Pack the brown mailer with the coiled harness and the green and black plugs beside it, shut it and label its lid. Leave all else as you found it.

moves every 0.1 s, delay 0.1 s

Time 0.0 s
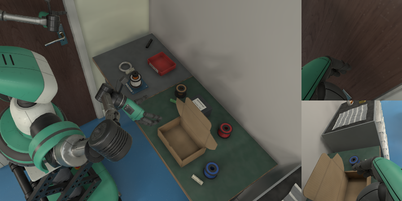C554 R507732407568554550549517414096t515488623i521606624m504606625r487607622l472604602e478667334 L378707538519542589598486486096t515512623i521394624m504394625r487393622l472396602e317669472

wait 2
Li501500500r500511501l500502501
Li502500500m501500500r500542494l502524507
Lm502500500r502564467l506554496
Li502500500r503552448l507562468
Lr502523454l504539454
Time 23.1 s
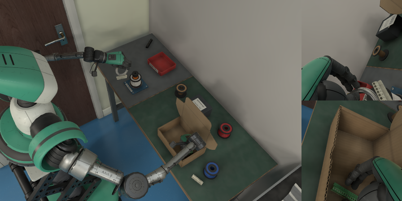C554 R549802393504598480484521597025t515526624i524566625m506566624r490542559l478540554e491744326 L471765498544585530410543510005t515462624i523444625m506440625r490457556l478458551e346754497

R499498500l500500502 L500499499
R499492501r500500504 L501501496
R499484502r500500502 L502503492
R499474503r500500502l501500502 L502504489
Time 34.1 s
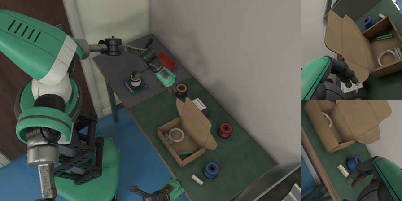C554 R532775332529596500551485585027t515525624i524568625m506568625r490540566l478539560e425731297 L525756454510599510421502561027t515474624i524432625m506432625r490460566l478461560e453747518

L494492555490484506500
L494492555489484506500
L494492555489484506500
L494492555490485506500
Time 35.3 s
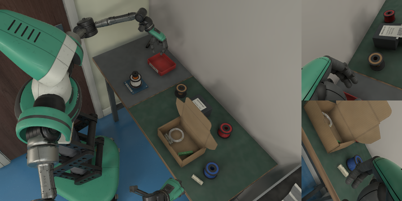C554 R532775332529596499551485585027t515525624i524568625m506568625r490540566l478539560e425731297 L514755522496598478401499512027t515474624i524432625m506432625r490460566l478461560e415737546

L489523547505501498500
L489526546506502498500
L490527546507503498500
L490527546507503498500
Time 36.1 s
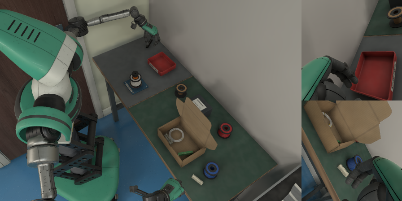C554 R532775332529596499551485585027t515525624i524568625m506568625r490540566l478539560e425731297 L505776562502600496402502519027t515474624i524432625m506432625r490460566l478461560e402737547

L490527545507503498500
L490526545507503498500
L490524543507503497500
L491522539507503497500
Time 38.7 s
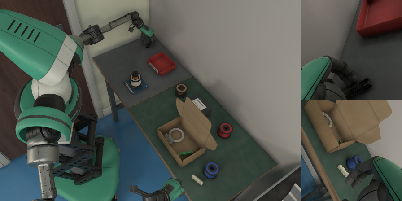C554 R532775332529596499551485585027t515525624i524568625m506568625r490540566l478539560e425731297 L500806596501600505404500526037t515480624i524427625m506427625r490460566l478461560e423745540

L500503500
hold
hold
L500501500t500496500i500502500m500503500
L500500500t500494500i500504500m500505500
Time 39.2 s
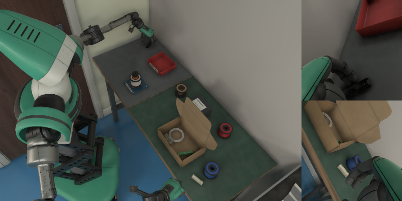C554 R531775332529596499551485585027t515525624i524568625m506568625r490540566l478539560e425731297 L500807596502600505404500526037t515480624i524428625m506427625r490460566l478461560e424745540

Li500504500m500505500
L499500501t500495500i500505500m500505500
Lt500496500i500505500m500505500
Lt500496500i500505500m500505500
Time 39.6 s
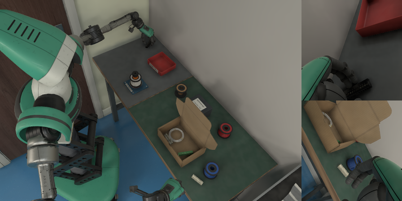C554 R532775332529596499551485585027t515525624i524568625m506568625r490540566l478539560e425731297 L500807596501600505404500526026t515473624i524432625m506433625r490460566l478461560e424745540

L500500500t500496500i500505500m500505500
Lt500496500i500505500m500505500
Lt500496500i500505500m500505500
Lt500498500i500505500m500501500
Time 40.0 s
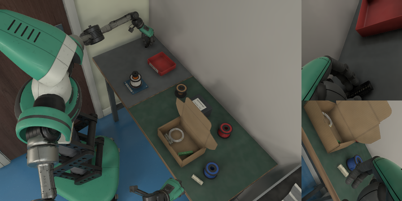C554 R532775332529596499551485585027t515525624i524568625m506568625r490540566l478539560e425731297 L500807596501600505404500526016t515469625i524437625m506438626r490460566l478461560e424745540

Lt500501500i500505500
Li500506500
Lt500495498i499502499m500504498
Lt501488497i499503498m500506498r500500498l501500498
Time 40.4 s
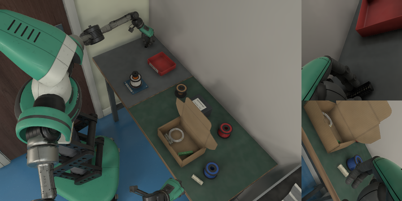C554 R532775332529596499551485585027t515525624i524568625m506568625r490540566l478539560e425731297 L500807596501600505404500526015t515470625i525442626m506439626r490460566l478461560e424745540

Lt502483495i498504497m499507497r500500497
Lt502485496i499505498l501500497
Lm499507497r500500497
Lt501487496r500500497l501500498
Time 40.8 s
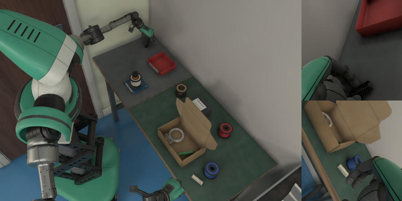C554 R532775332529596499551485585027t515525624i524568625m506568625r490540566l478539560e425731297 L499807596501600505404500526012t515467624i524441625m506440625r490460563l479461557e423745540

Li499506498l500500498
Lr500500497l500500498
L500498500
L500491498r500499497l500499498
L499482495
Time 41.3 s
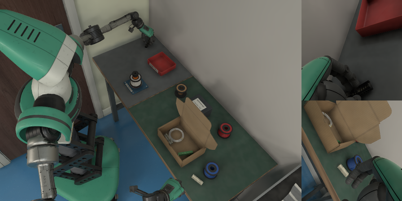C554 R532775332529596499551485585027t515525624i524568625m506568625r490540566l478539560e425731297 L500807596501600505404500526012t515467624i524441625m506440625r490460560l479460554e423745540

L499475489498500500500
L500473484496500499500r500499498l500499498
L503475474491501497500
L507477464486503496500e488499503
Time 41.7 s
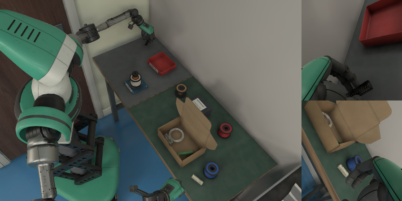C554 R531775332529596499551485585027t515525624i524568625m506568625r490540566l478539560e425731297 L500797592502600503404501526012t515467624i524441625m506440625r490459558l478459553e416745543

L508478458482503496500r499499499l500499499
L509478455481503495500
L509479453480503495500
L509479453480504495500
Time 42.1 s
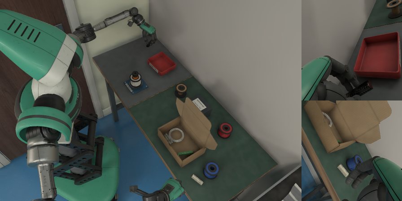C554 R532775332529596499551485585027t515525624i524568625m506568625r490540566l478539560e425731297 L503788574508598480405514529012t515467624i524441625m506440625r490458556l478458551e411746543

L509479453480504495500
L509479453480503495500
L510479453480503494500e498515492
L509480452480504494500
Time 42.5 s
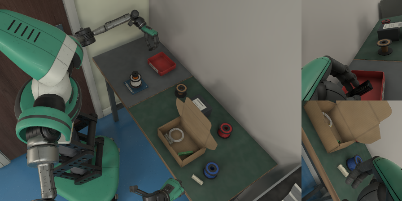C554 R532775332529596499551485585027t515525624i524568625m506568625r490540566l478539560e425731297 L508778553514587454408529528012t515467624i524441625m506440625r490458556l478458551e410752541

L509480452481504495500
L509480452483503495500
L508481451487504493500
L507483450490504492500
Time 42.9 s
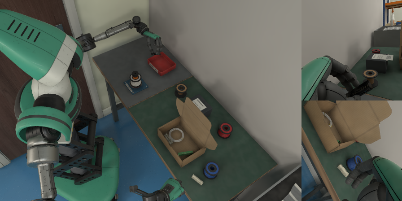C554 R532775332529596499551485585027t515525624i524568625m506568625r490540566l478539560e425731297 L512769532517571431413543523012t515467624i524441625m506440625r490458556l478458551e410759536

L506483449494504492500e499516488
L506484448498504491500e499513489
L504486447502504490500e500511490
L503487446505504488500e501510491
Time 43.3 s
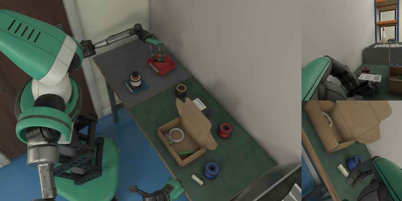C554 R532775332529596499551485585027t515525624i524568625m506568625r490540566l478539560e425731297 L516762510521562424420555524012t515467624i524441625m506440625r490458556l478458551e410766531

L502488446509504488500
L502488446512504487500
L501489447514504487500
L500491448515503487500
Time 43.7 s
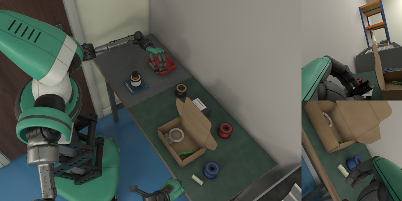C554 R532775332529596499551485585027t515525624i524568625m506568625r490540566l478539560e425731297 L518757487527568432432564536012t515467624i524441625m506440625r490458556l478458551e411769528

L501492448516503488500
L503494446516503489500
L505498445515503490500
L508502445515503492500t500488496r500499500
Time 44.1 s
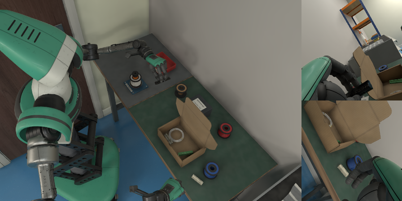C554 R531775332529596499551485585027t515525624i524568625m506568625r490540566l478539560e425731297 L519754465536577447446564555012t515467624i524441625m506440625r490458556l478458551e417768527

L510506445514503496500
L513510447514502499500
L516515449513502501500
L518518450512502504500
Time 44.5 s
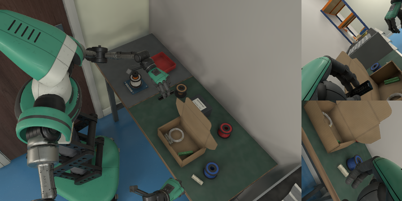C554 R532775332529596499551485585027t515525624i524568625m506568625r490540566l478539560e425731297 L524757442539584462452554569012t515467624i524441625m506440625r490457556l478458551e432767520

L519521452511501506500
L520524454511500508500
L521526455510500509500
L522526455510500509500
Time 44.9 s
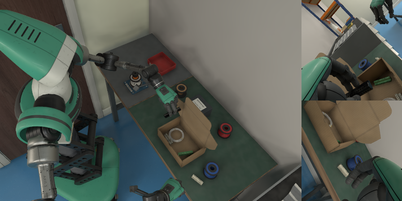C554 R532775332529596499551485585027t515525624i524568625m506568625r490540566l478539560e425731297 L532766422531592475450538578012t515467624i524441625m506440625r490457556l478458551e449765504

L521524458510500508500
L519522462509500507500
L514518470507500506500
L510513479505500504500
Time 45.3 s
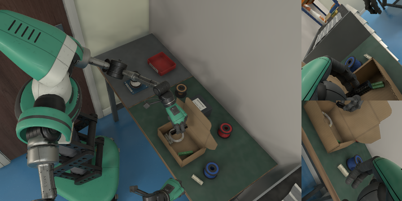C554 R532775332529596499551485585027t515525624i524568625m506568625r490540566l478539560e425731297 L540776404519597488447521582012t515467624i524441625m506440625r490457556l478458551e460758485

L505507490
L502503498
L500501502500499500500
hold
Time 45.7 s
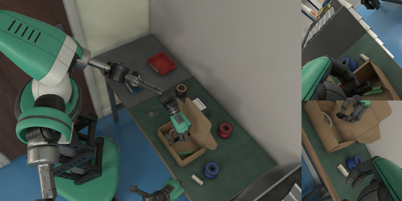C554 R532775332529596499551485585027t515525624i524568625m506568625r490540566l478539560e425731297 L543779398516598492447515583012t515467624i524441625m506440625r490457556l478458551e463755478

hold
L504504501502501504500
L508509503504501507500
L510515504505502509500e509480484
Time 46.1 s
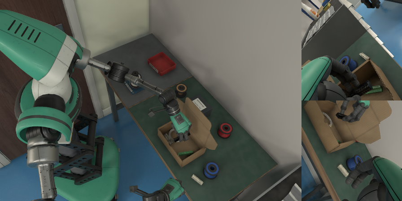C554 R531775332529596499551485585027t515525624i524568625m506568625r490540566l478539560e425731297 L543780399513599493446513583012t515467624i524441625m506440625r490457556l478458551e463754477

L510521505506502510500e510476483
L507524503504502507500e508481488
L502528502e504493495
L500528501500500501500e500499500
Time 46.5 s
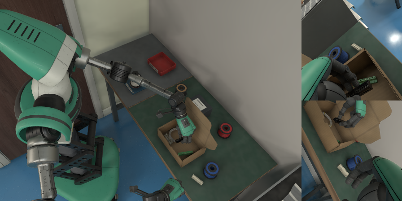C554 R532775332529596499551485585027t515525624i524568625m506568625r490540566l478539560e425731297 L546789401500600500448500585012t515467624i524441625m506440625r490457556l478458551e467746470

L499526501e500500499
L500521501e500501499
L500516500e500500499
L499514499e500500498
